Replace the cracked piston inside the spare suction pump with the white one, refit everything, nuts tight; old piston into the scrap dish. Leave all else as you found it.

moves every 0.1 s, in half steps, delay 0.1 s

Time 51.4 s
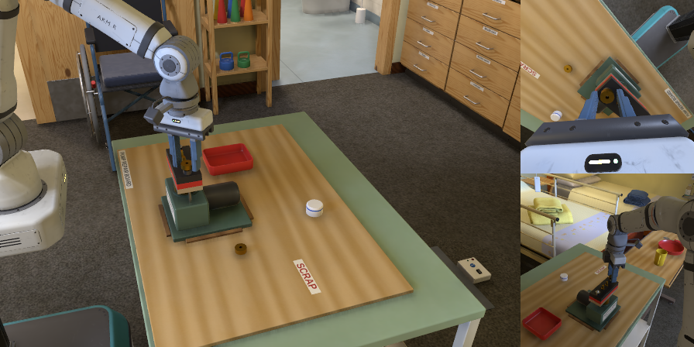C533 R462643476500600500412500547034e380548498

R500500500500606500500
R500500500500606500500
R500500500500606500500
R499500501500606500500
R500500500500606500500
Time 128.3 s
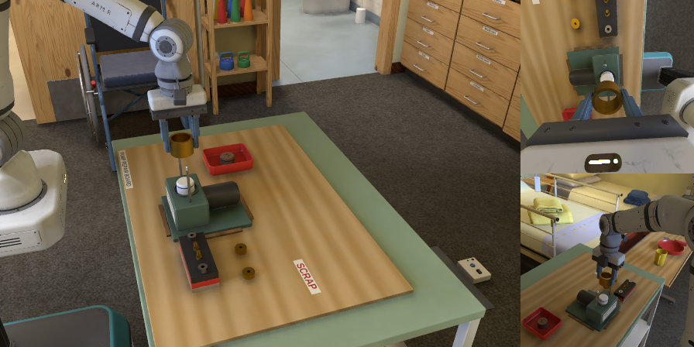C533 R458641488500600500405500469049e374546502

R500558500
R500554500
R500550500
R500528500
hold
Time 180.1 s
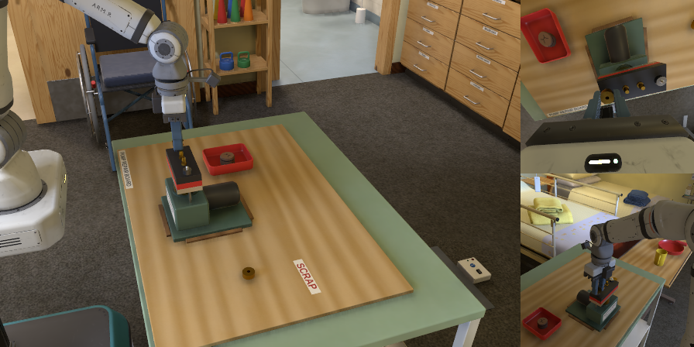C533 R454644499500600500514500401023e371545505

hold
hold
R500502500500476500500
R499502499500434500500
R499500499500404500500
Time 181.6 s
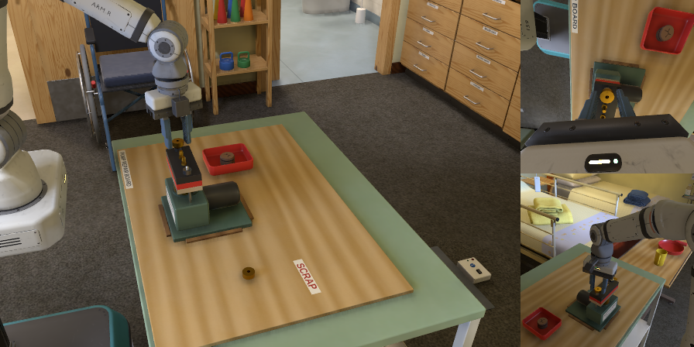C533 R454643499500600500580500561034e371545505

R500500500500394500500
R500500500500394500500
R500498500501394501500
R500498500501394501500
R500500500500394500500
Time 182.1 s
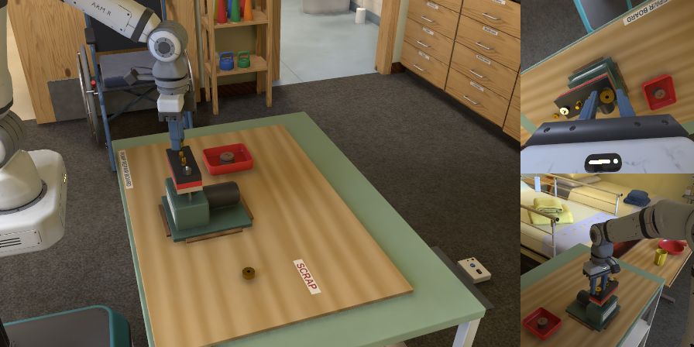C533 R455643499500600500494500600034e371545505

R497500500500394500500
R500500500500394500500
R500500500500394500500
R500500500500394500500
R500500500500394500500
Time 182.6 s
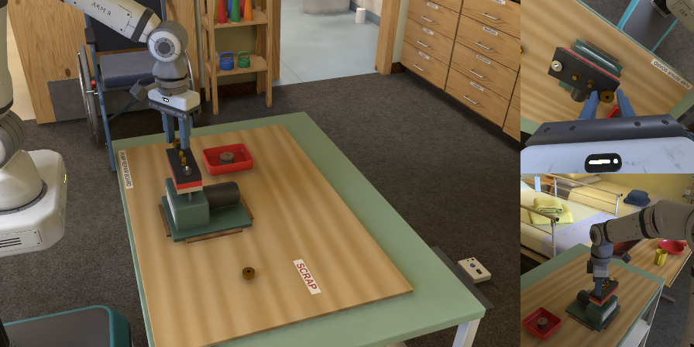C533 R454643499500600500414500550034e371545505

R500500500500394500500
R500500500500416500500
R500498500500458500500
hold
hold
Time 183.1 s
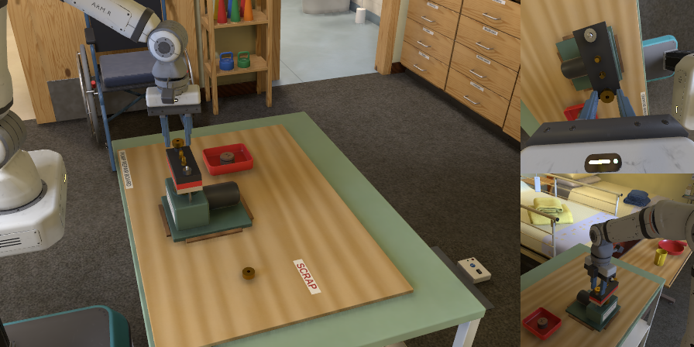C533 R455643499500600500401500485034e371545505

R499500499500502500466
hold
R500500500
hold
hold
hold
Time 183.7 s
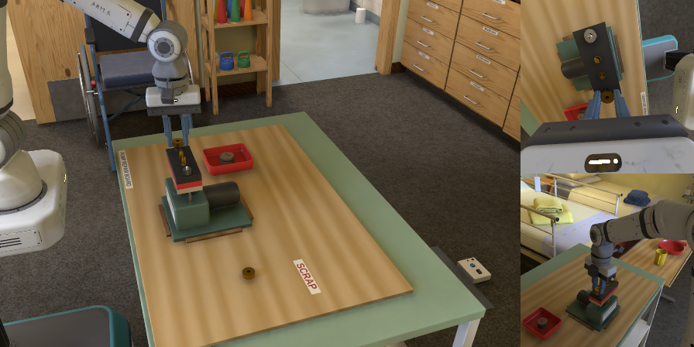C533 R454643499500600500401500486023e371545505

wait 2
R500500500500544500500
R500500500500590500500
R500500500500608500500
R500500500500610500500
R500500500500610500500
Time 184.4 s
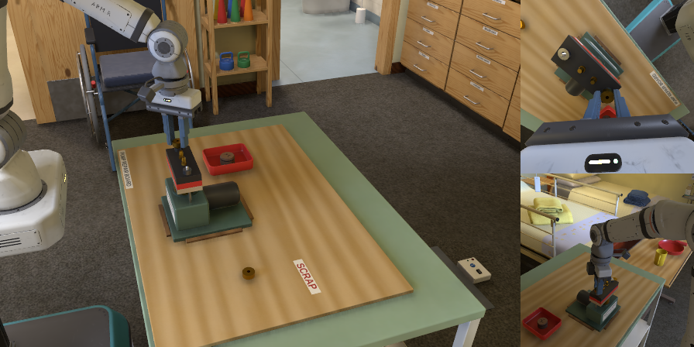C533 R454643499500600500411500546023e371545505

R500500500500610500500
R500500500500612500500
R500500500500612500500
R500500500500610500500
R500500500497610500500
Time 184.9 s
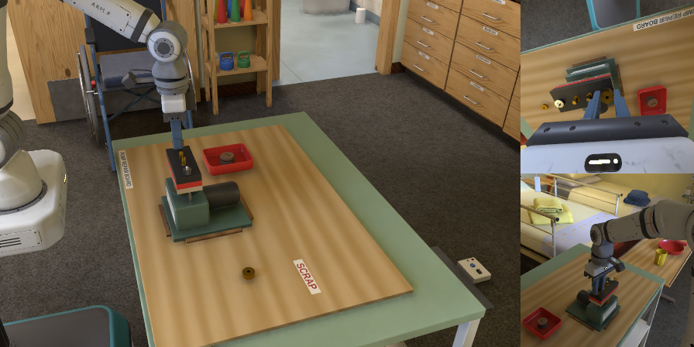C533 R454643499500600501493499600023e371545505

R500500500499610501500
R500500500500610500500
R500500500499610501500
R500500500499610501500
R500500500499610501500
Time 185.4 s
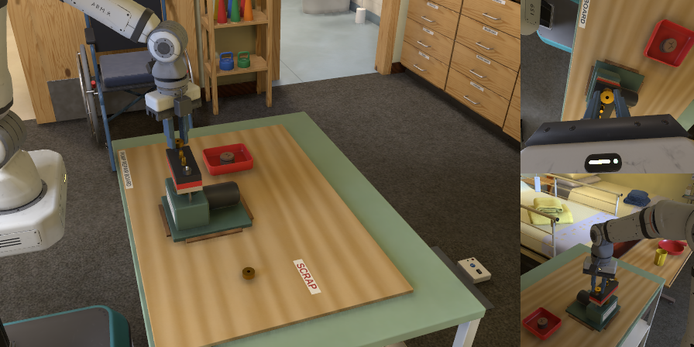C533 R454643499500600501581500558023e371545505

R500500500499610501500
R500500500499612501500
R500500500499612501500
R499500499499610501500
R499500499499610501500
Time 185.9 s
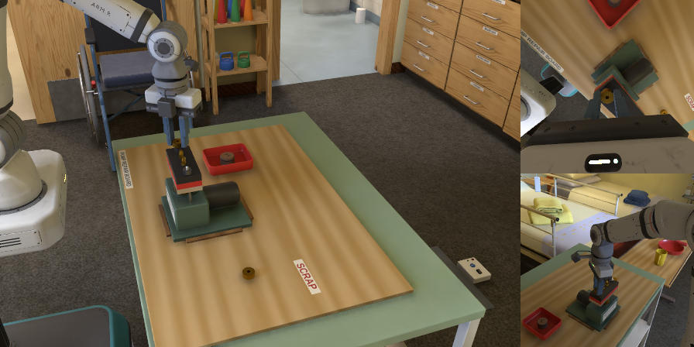C533 R455643499500600501592500461023e371545505

R499500499499610501500
R499500499499602501500
R499500499499566501500
hold
R499500499499504501500
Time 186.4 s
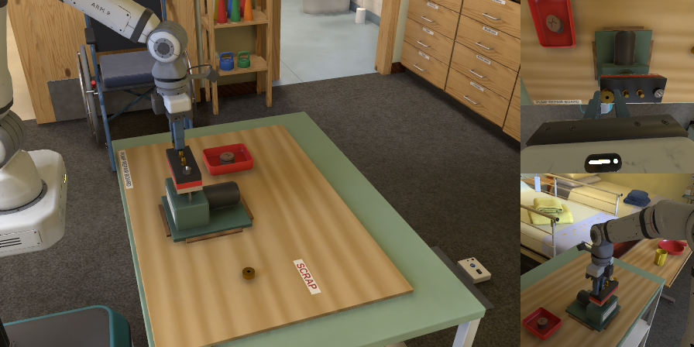C533 R455644499501600501537500407023e371545505

hold
hold
R499500499499500501513
hold
hold
hold
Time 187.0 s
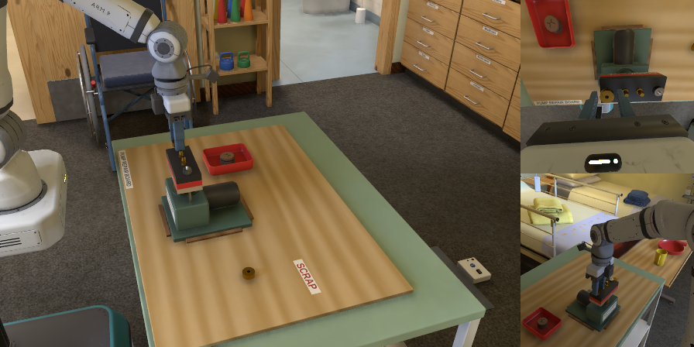C533 R454644499500600500536500407036e371545505

R500494500500498500500
R504470496500492500500
R511448485500480500500
R525458462500446500500
R541482438500410500500
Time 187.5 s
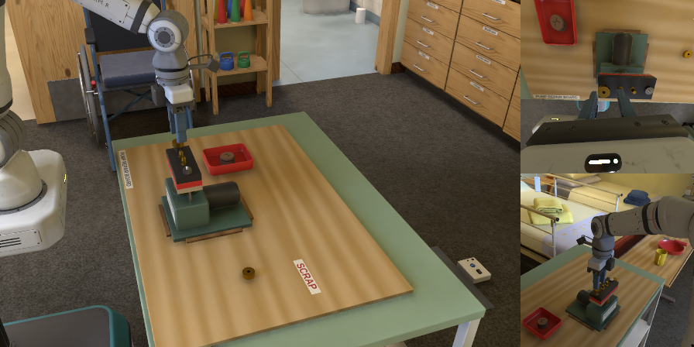C533 R456636497500600500547500412036e370545505

R552496426501394501500
R550500425501392501500
R548500424500392500500
R548500424499390499500
R549498426500390500500
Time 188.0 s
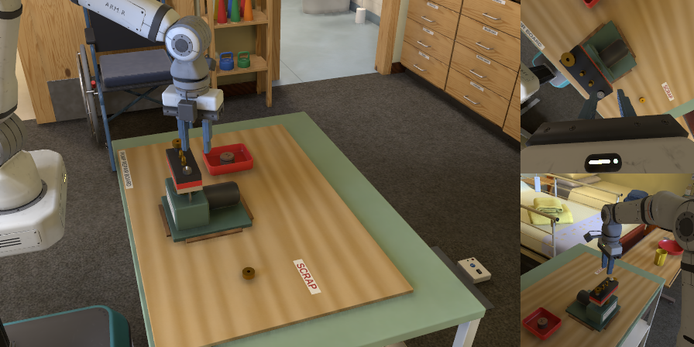C533 R469635477500600500599500489036e382548499

R549498426500390500500
R549500426500392500500
R549500426500392500500
R549500426500390500500
R550500425500390500500
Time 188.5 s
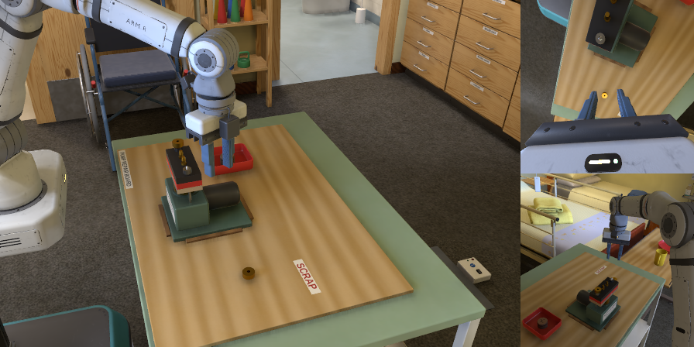C533 R482635457500600500563500578036e396556490

R550502425501392499500
R547510427501396499500
R537536442499412499500
R527562459499436499500
R514578479499466499500
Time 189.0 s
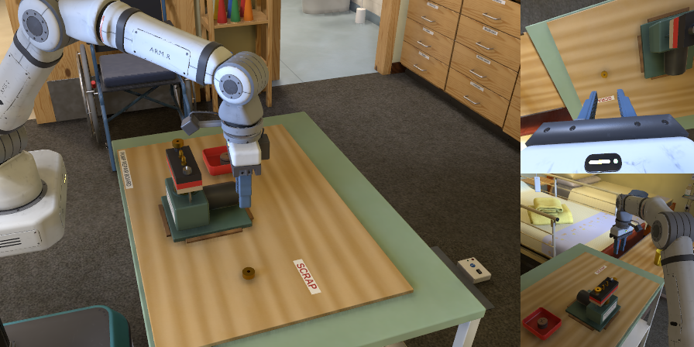C533 R493640439500600500478500598036e409568479

R505586493500488500500
R499588501
R499588501
R499588501
R500584500
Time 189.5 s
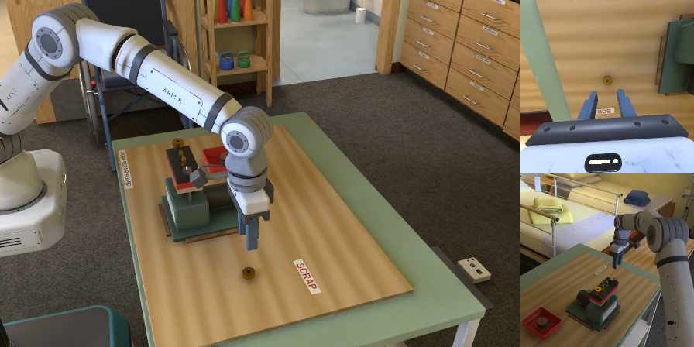C533 R494663437500600500468499595036e415574475

R500576500
R499560499
R497534500
R499510501
hold
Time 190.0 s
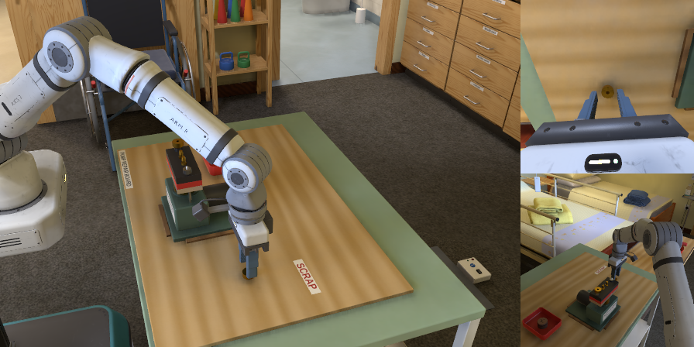C533 R494679437500600500469500595036e419580473

hold
hold
hold
R500500500
R500502500
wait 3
R499508499
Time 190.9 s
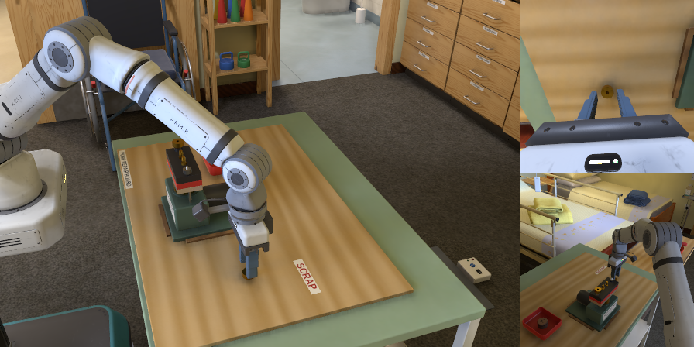C533 R494679437500600500469500595036e419580473

R500518500
R500524500
R499522501
R500512500
R500504500
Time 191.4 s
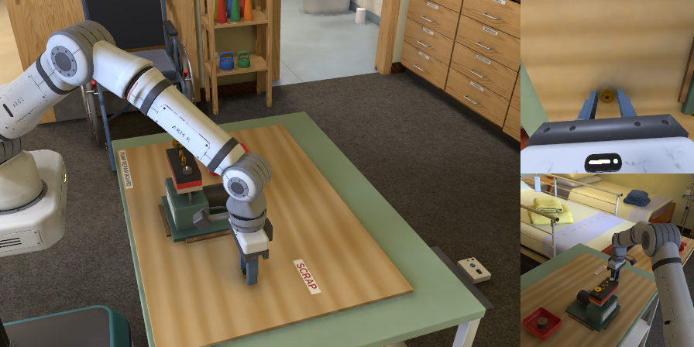C533 R494684437500600500469500595036e420581473

hold
R500500500500500500464
R500498500
hold
hold
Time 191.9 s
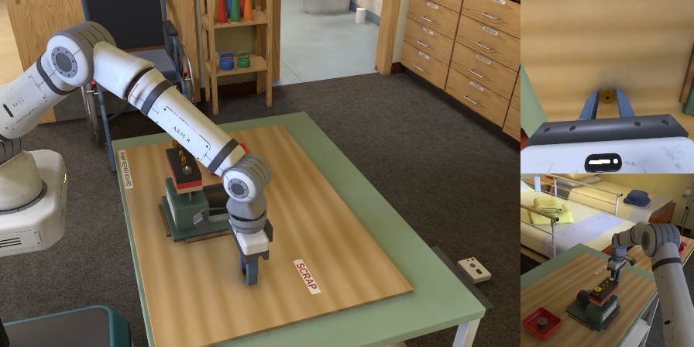C533 R494684437500600500469500595028e421582472

hold
hold
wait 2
R500488500
R500474500
R500464500
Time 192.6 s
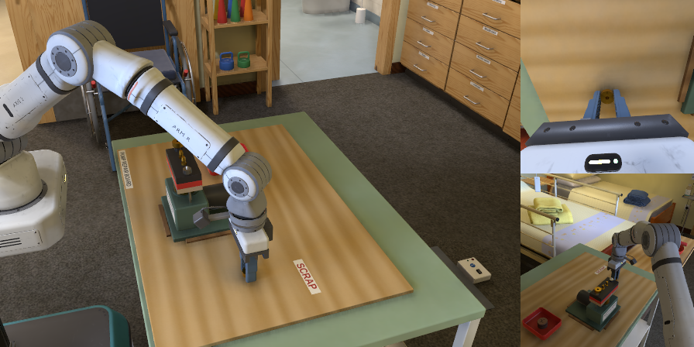C533 R494682437500600500469500595023e420581473

R499462499
R499476499
hold
hold
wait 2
R500472500
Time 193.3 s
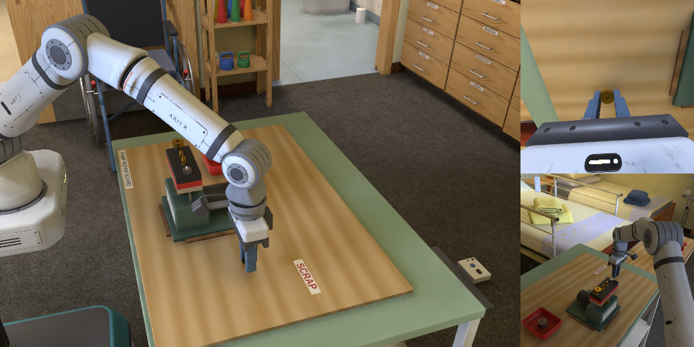C533 R494676437500600500469500595023e418579473

R500442500
R500416500
R500408500
R501404499
R500404500
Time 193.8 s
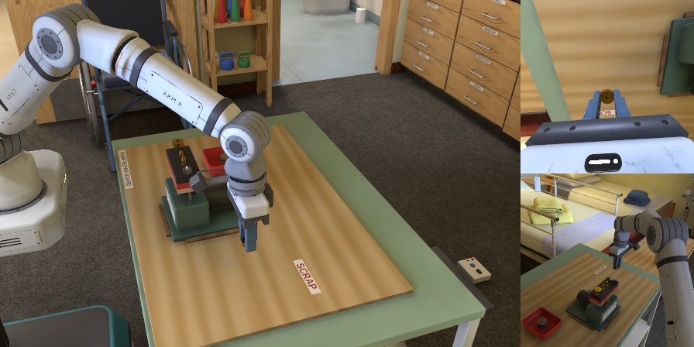C533 R494661437500600500469500595023e415574475

R497406503500498500500
R492410510500494500500
R471426534500476500500
R449448560500456500500
R431472579500440500500
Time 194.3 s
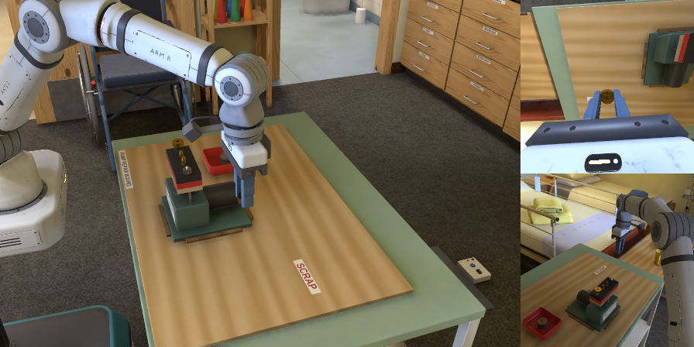C533 R492637440500600500461500592023e408567479

R424492588500432500500
R421502591501430501500
R422500593501432501500
R425502587501436501500
R434508576501442501500
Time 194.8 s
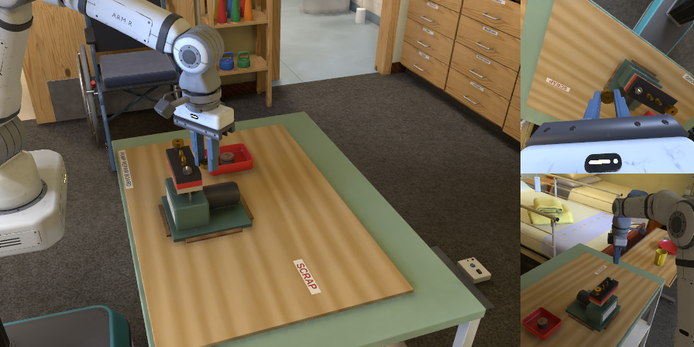C533 R472634464500600500416500554023e388551493

R457524550500462500500
R479536524500482500500
R495528507501494501500
R500510500
hold
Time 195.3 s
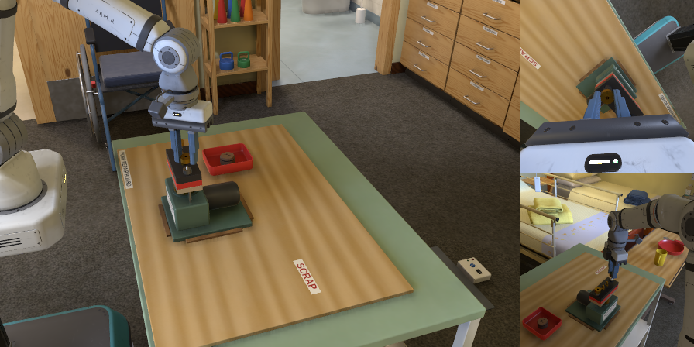C533 R462640476500600500403500526023e379547498

hold
R500504500
R500510500
R500514500
R500514500
